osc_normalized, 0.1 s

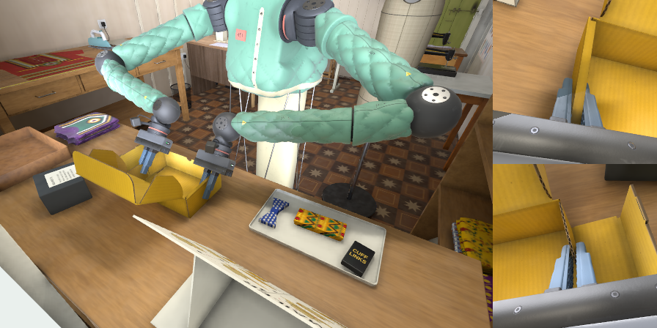R 743 50 895, 69 13 -71, 19 -98 1, 7. L 687 279 885, 65 12 -75, 19 -98 1, 9. Base. Camera 1024 727 1390, -62 -52 -59, -65 76 0

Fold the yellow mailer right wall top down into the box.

[0.006, 0.002, -0.005, 0.000, 0.000, 0.000, 0.85, 0.006, 0.002, -0.005, 0.000, 0.000, 0.000, 1.00, 0.000, 0.000, 0.000]
